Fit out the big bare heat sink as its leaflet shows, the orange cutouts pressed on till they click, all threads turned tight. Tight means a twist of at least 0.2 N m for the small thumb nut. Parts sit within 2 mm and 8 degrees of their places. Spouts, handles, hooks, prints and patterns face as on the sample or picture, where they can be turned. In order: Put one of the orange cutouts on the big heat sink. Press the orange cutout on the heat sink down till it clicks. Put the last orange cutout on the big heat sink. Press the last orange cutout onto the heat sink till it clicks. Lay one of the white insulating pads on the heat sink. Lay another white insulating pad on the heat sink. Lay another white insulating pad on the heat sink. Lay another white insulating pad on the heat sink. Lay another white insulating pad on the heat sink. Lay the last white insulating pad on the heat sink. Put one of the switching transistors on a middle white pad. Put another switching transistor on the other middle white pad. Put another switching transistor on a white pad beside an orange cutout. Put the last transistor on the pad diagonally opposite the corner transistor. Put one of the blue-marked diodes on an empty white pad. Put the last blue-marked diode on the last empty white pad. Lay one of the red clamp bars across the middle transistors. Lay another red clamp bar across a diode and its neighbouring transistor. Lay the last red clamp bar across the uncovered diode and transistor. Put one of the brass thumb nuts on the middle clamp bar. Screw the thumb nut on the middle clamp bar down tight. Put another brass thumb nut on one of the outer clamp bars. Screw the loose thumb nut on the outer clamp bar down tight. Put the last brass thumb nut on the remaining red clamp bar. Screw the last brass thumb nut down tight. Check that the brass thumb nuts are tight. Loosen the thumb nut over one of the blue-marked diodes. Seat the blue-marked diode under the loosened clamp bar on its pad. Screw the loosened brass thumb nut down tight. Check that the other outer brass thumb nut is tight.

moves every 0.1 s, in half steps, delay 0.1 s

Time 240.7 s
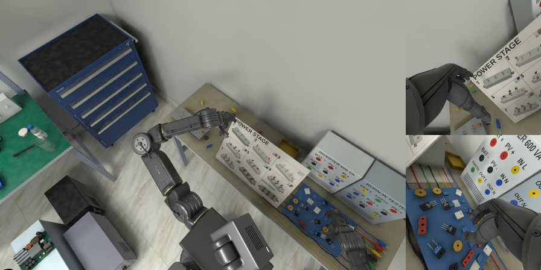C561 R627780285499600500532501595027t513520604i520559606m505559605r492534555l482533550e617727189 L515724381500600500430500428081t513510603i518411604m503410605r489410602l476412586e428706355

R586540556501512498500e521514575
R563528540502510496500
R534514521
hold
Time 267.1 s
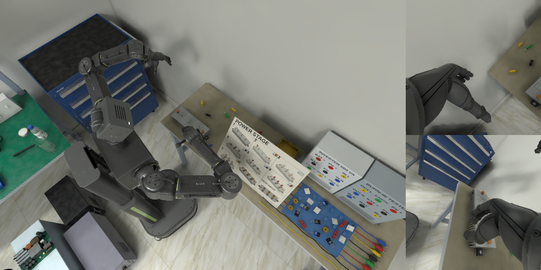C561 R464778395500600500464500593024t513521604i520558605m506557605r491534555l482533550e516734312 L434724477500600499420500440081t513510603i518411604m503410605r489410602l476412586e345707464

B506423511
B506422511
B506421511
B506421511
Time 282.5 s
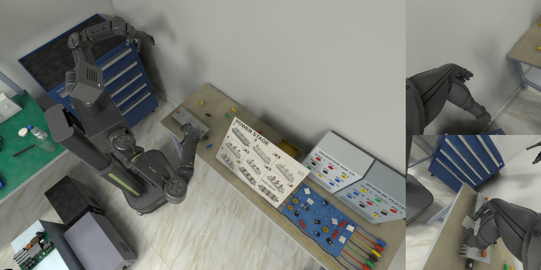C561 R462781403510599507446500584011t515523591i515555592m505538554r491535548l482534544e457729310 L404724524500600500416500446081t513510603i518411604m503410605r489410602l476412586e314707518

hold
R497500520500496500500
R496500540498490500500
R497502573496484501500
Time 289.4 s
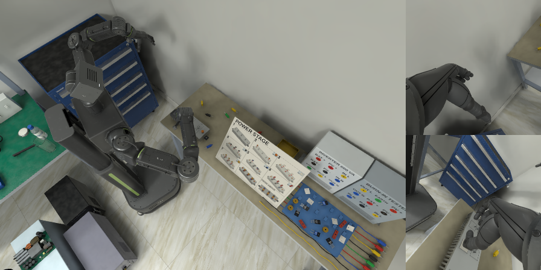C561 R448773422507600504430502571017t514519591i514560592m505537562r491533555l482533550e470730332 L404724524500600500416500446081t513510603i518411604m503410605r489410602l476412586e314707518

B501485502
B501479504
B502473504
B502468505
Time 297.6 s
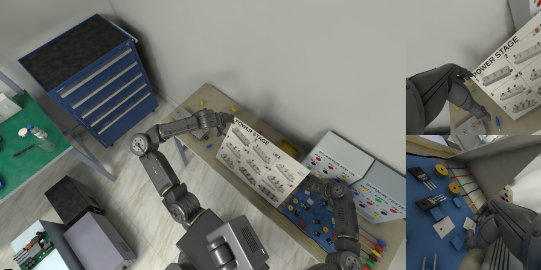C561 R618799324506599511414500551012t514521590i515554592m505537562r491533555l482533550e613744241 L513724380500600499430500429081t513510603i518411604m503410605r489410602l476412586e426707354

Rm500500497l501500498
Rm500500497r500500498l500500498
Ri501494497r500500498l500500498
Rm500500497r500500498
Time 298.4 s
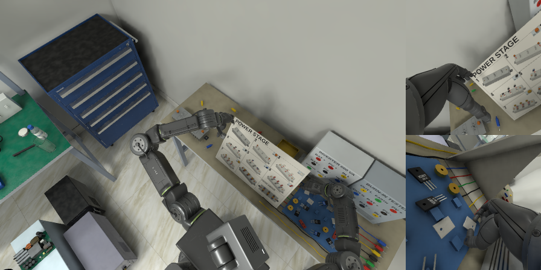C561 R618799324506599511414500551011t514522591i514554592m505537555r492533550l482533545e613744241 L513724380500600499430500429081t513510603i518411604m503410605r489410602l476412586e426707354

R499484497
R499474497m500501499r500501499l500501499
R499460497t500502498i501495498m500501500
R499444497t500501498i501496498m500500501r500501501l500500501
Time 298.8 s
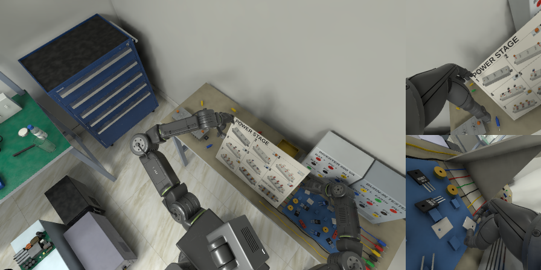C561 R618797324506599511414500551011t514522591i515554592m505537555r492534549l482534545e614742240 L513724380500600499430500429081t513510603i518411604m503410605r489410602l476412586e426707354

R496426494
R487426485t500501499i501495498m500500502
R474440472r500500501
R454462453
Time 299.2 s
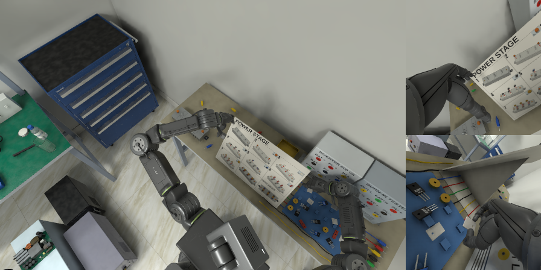C561 R617786323507599511414500551011t514522590i515554592m505537556r492535550l482534545e616738238 L513724380500600499430500429081t513510603i518411604m503410605r489410602l476412586e426707354

R437480433e516488426
R422490417t499502498
R412496408
R407496403t500503498m500500499r500500499
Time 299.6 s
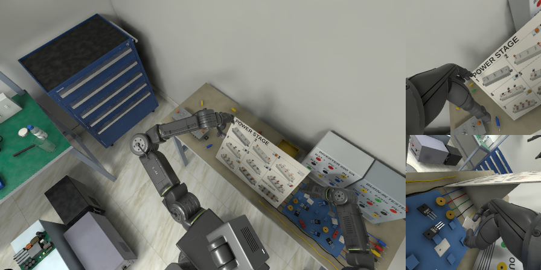C561 R608781314507599511414501551011t514521591i515554592m505537557r492535550l482534545e618735226 L513724380500600499430499429081t513510603i518411604m503410605r489410602l476412586e426707354

R405498402i501494498m500500498l501500499
R406498405e497490416
R409498409r500500499l500501499
R418498417m500500499
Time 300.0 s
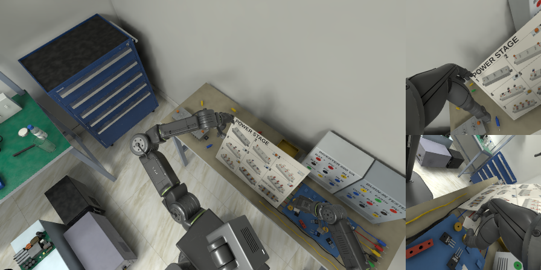C561 R593781298507599511414501551011t515522591i515554593m505537555r492535549l482534545e619735210 L513724380500600499430500429081t513510603i518411604m503410605r489410602l476412586e426707354

R432498431
R451498449
hold
R488500488
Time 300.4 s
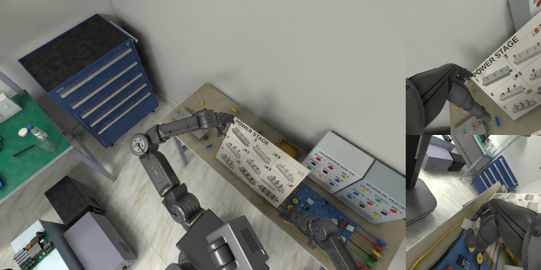C561 R581780287507599511414500551011t515522591i515554593m505537554r492535549l482535544e617733200 L513724380500600499430500429081t513510603i518411604m503410605r489410602l476412586e426707354

Rt499501499i500495497
Rm500500501r500500501l501499501
Rm500500502
Ri501496498 B500501500
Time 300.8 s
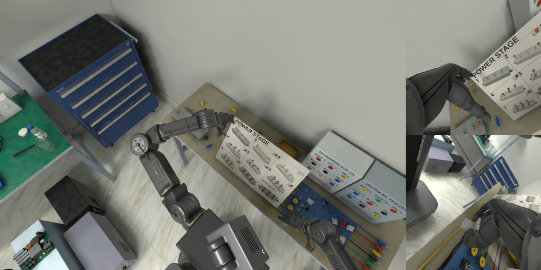C561 R579781285506599511414500551011t514522591i515554592m505537554r492535549l482535544e617733199 L513724380500600499430500429081t513510603i518411604m503410605r489410602l476412586e426707354

Rr500500501l500500501 B500505499
B500510499
B499516498
B499522497
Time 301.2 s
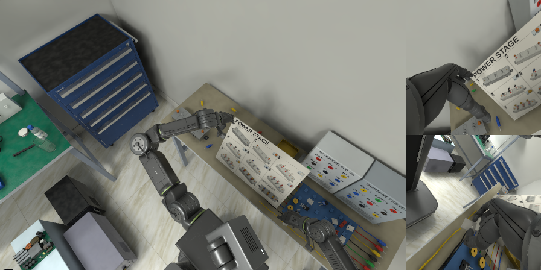C561 R578781285506599511414500551011t514522591i515554592m505537556r492535550l482534546e616733200 L513724381500600500430500429081t513510603i518411604m503410605r489410602l476412586e425707355

B498528496
B498533495
B498537495
B498542494
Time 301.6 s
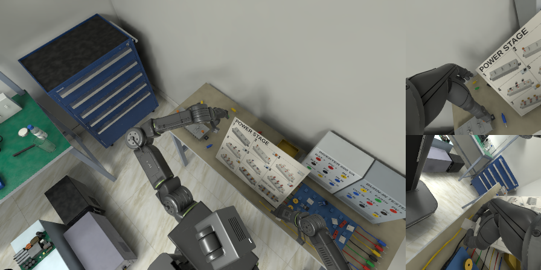C561 R572781291506599511414500552011t514522591i515554592m505537556r492535551l482534546e607733206 L507724386500600500429500429081t513510603i518411604m503410605r489410602l476412586e418707363

B498547494
B498551493
B498555492
B497559491
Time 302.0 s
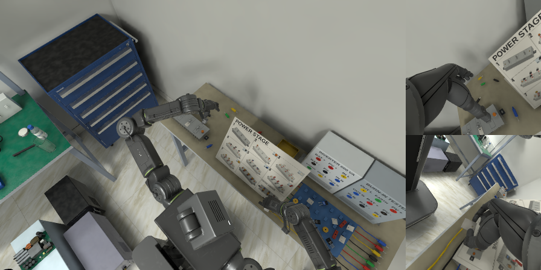C561 R558781303507599511415500553011t514522591i515554592m505537556r492535551l482534546e593733216 L495724400500600500428500431081t513510603i518411604m503410605r489410602l476412586e407707377

B497563491
B497566491
B497569490
B497571490
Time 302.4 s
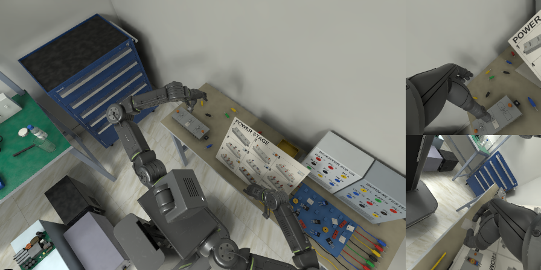C561 R540781318507599511417500555011t514522591i515554592m505537556r492535551l482534546e573733231 L480724417500600500426500433081t513510603i518411604m503410605r489410602l476412586e391707396

B497573490
B497574490
B496575489
B496576489
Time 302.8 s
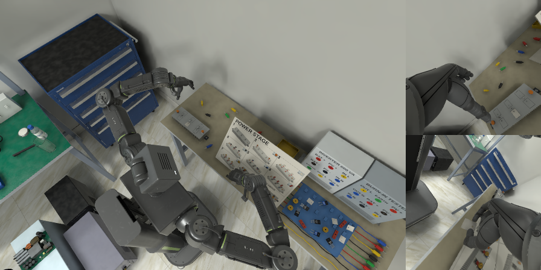C561 R521781337507599510418500558011t514522591i515554592m505537556r492535551l482534546e551733249 L463724437500600500424500435081t513510603i518411604m503410605r489410602l476412586e374707419

B497577489
B497576489
B497575490
B496574490
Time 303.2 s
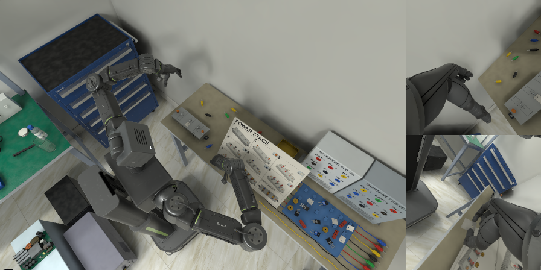C561 R500780357508599510420500560011t514522591i515554592m505537556r492535551l482534546e528733268 L446724459500600500422500437081t513510603i518411604m503410605r489410602l476412586e357707444

B497573490
B497571489
B497569490
B497567491
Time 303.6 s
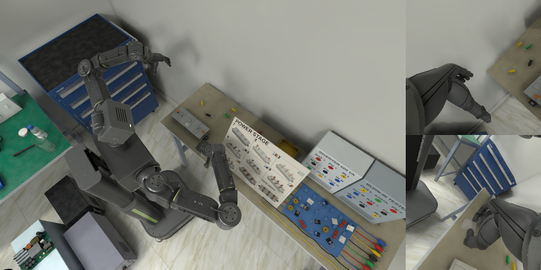C561 R484780374508599510422500562011t514522591i515554592m505537556r492535551l482534546e507733287 L432724478500600499421500439081t513510603i518411604m503410605r489410602l476412586e341707468

B497564491
B497560492
B497556492
B498552493
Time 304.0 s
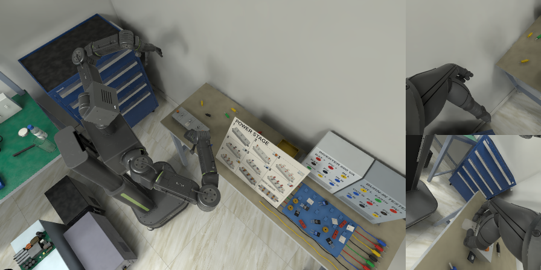C561 R466780395508599509424500565011t514522591i515554592m505537556r492535551l482534546e489733304 L417724500500600499419500442081t513510603i518411604m503410605r489410602l476412586e327707489

B498547493
B498543494
B498538494
B498533495
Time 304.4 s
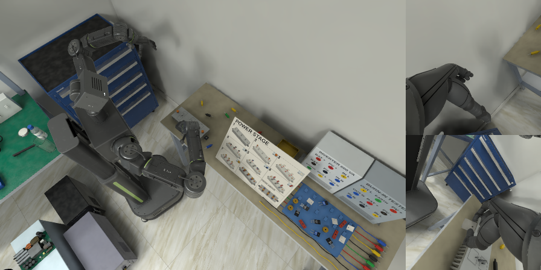C561 R454781409508599509425500566011t514522591i515554592m505537556r492535551l482534546e475733317 L407724515500600499418500443081t513510603i518411604m503410605r489410602l476412586e317707506

B499528496
B499523497
B499517498
B499511499
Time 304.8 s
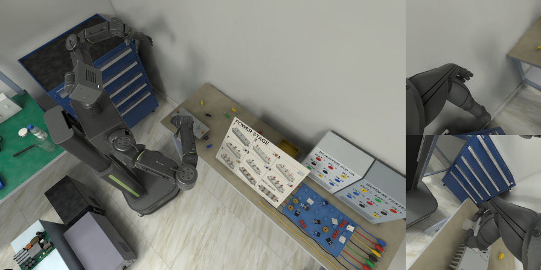C561 R447780417509599509426500567011t514522591i515554592m505537556r492535551l482534546e467733326 L401724524500600499417500444081t513510603i518411604m503410605r489410602l476412586e311707516

hold
hold
hold
hold
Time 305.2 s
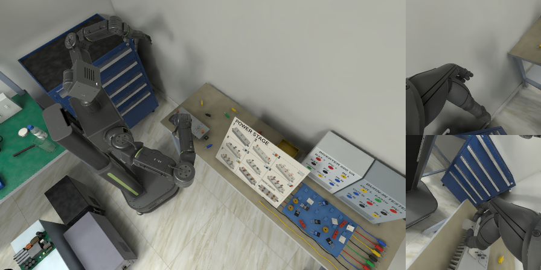C561 R445780419509599509426500567011t514522591i515554592m505537556r492535551l482534546e465733328 L400724526500600499417500444081t513510603i518411604m503410605r489410602l476412586e310707518

hold
hold
hold
hold
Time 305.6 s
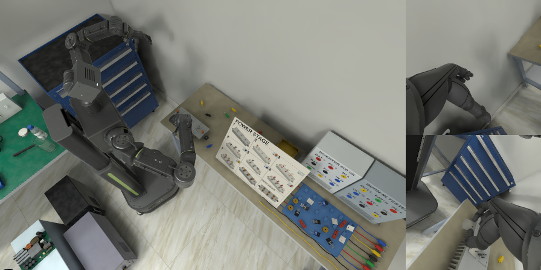C561 R445781419508599509426500567011t514522591i515554592m505537556r492535551l482534546e465733328 L400724526500600500417500444081t513510603i518411604m503410605r489410602l476412586e310707518

R502496515494502509500
R505494536487504519500
R511494569475506535500
R513498592468508545500
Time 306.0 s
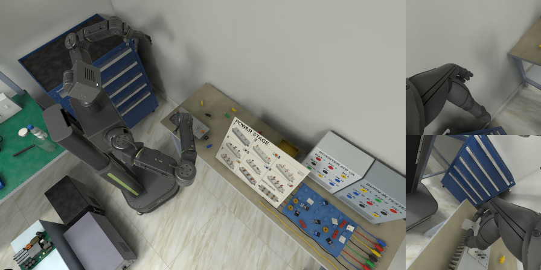C561 R446780421504600506426499568011t514522591i515554592m505537556r492535551l482534546e467734331 L400724525500600500417500444081t513510603i518411604m503410605r489410602l476412586e310707518

R514502597467508547500
R510506587471508542500
R508518564477506533500t500503498
R505532545483504525500i501495498r500500499l500500499
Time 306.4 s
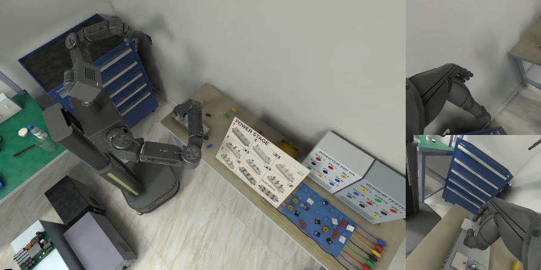C561 R447780436478597488430493572011t514522591i515554592m505537556r492535551l482534546e472738353 L400724526500600500417499444081t513510603i518411604m503410605r489410602l476412586e310707518

R502544523492502514500m500500499
R501546511t500503498r500500498e495520521
R500534500l500501499
R500518498500502500500t499501498i500495498
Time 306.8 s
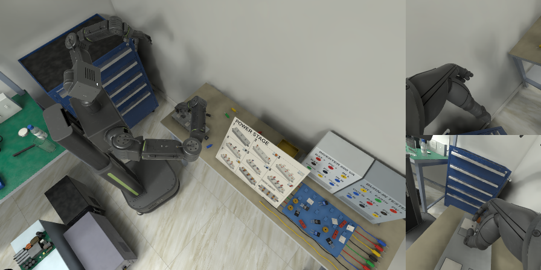C561 R448786442467592481432491573011t514522591i515554593m505537556r492535550l482534545e471743362 L400724526500600500417500444081t513510603i518411604m503410605r489410602l476412586e310707518

Rt499501499i500496499r500500501
Ri500496498m500500501l501499501
R499498498i501495498
Rr500500501
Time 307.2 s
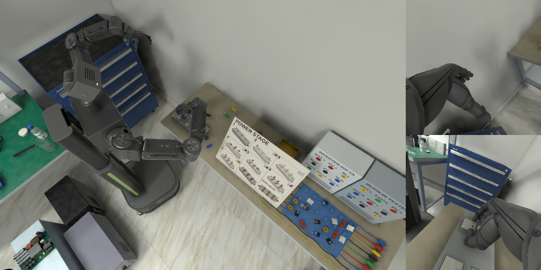C561 R448789442466592481433491574011t514522590i514554593m505537555r492535549l482535545e471743362 L400724526500600499417500444081t513510603i518411604m503410605r489410602l476412586e310707518

R499500498
R499502498
R499504498500498498500
R499504498
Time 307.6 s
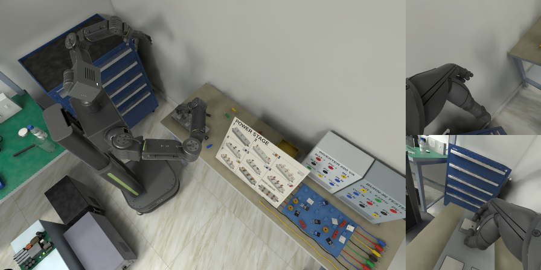C561 R448789442466592481433491574011t514522591i515554593m505537556r492535550l482534545e471743362 L400724526500600499417500444081t513510603i518411604m503410605r489410602l476412586e310707518

R499504498
R499504498
hold
Rm500499501
hold
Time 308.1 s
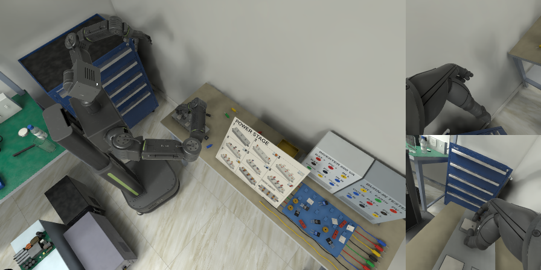C561 R448790442467593481432491573011t514522591i515554593m505538555r492535550l482534545e471743362 L400724526500600499417500444081t513510603i518411604m503410605r489410602l476412586e310707518

Rt500503498i501494497r499500499
Rm500500499l500501499
hold
R499498496500502502500r500501499
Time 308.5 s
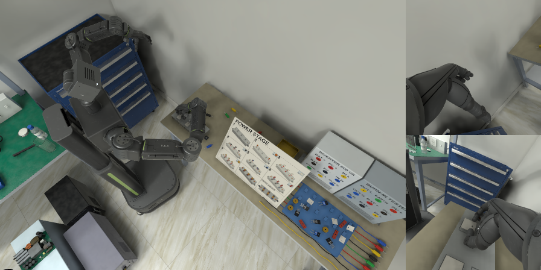C561 R448790442468593481432491573011t514522591i515554593m505537555r491535550l482534545e471743362 L400724526500600499417500444081t513510603i518411604m503410605r489410602l476412586e310707518

R499494496r500501499
hold
Rt499502498i500496498
Rt499501498m500500501r500499501
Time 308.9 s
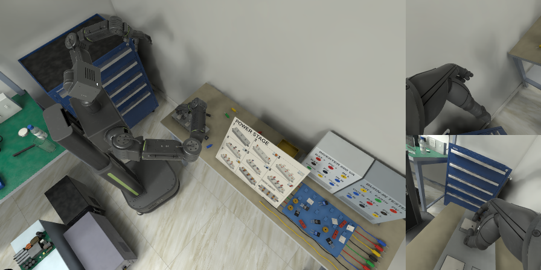C561 R448789442467592481433491574011t514522591i515554593m505537555r491536549l482535544e471743362 L400724526500600499417500444081t513510603i518411604m503410605r489410602l476412586e310707518

Rm500500502l500499501
Rt500501499i501495498
Rr500500501
R500500498497500495500
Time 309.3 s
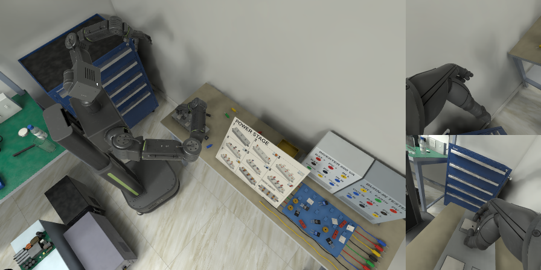C561 R448789442467592481433491574011t514522590i514554593m505537556r491535550l482534545e471743362 L400724526500600499417500444081t513510603i518411604m503410605r489410602l476412586e310707518

R500500498494502492500
R498500500494502492500
R498502500
R499504498
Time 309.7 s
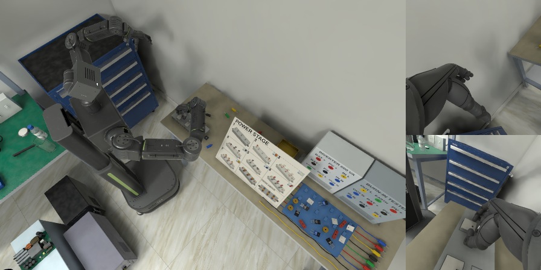C561 R448789442470593479433495574011t514522590i515554593m505537556r492535550l482534545e471742362 L400724526500600499417500444081t513510603i518411604m503410605r489410602l476412586e310707518

R499506498
hold
hold
hold
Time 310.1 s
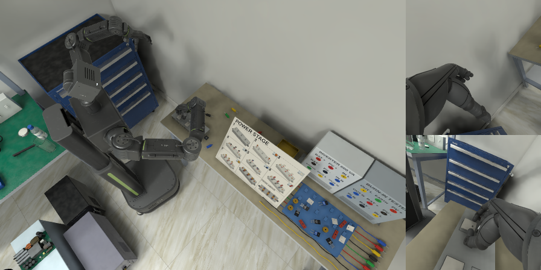C561 R448790442470593479433496574011t514522590i515554593m505537555r492535550l482534545e471742363 L400724526500600499417500444081t513510603i518411604m503410605r489410602l476412586e310707518

R501498496498500500500t500503499i501494498
R501496496m500499500r500500499
R499496496i501494497m500500499l500501499
R499496496i501495497r500501498
Rt499501498i500496498m500500501r500500499
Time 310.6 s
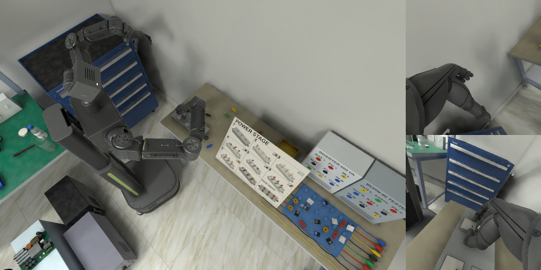C561 R448790442470593478433497575011t515522591i515554593m505537555r492535550l482534545e471742363 L400724526500600499417500444081t513510603i518411604m503410605r489410602l476412586e310707518

Rr500500501l501500501
Rl501499501
Ri501496498m500500501
R499500498500498500500
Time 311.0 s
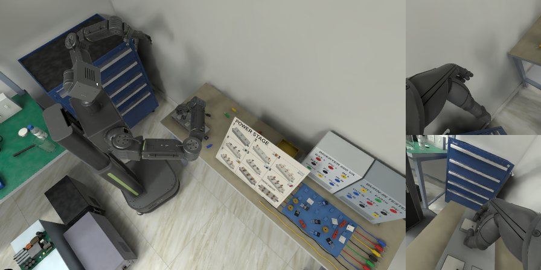C561 R448789442470593478433497575011t514522590i514554593m505537556r492535550l482534545e471742363 L400724526500600499417500444081t513510603i518411604m503410605r489410602l476412586e310707518

R499500498502496500500
R499502498
R499504498
R499504498
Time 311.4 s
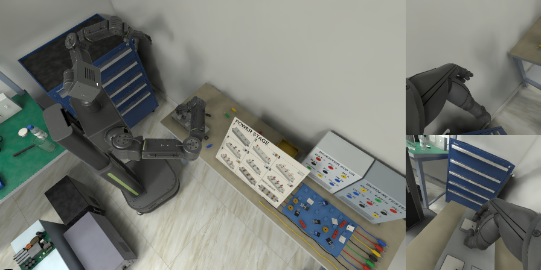C561 R448789442470593478432496573011t514522590i515554592m505537557r492535550l482534545e471742363 L400724526500600499417500444081t513510603i518411604m503410605r489410602l476412586e310707518

R499506498
hold
Rt500502499i501495498
Rt500503499m500500501
Ri501494498r500500499
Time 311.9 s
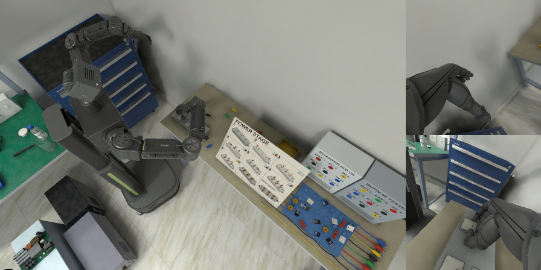C561 R448790442471593478432496573011t514522590i515554592m505537555r492535550l482534545e471743363 L400724526500600499417500444081t513510603i518411604m503410605r489410602l476412586e310707518

Rm500500499l500501499
Rt500503498
R501498496r500501499
R501494496l500500499
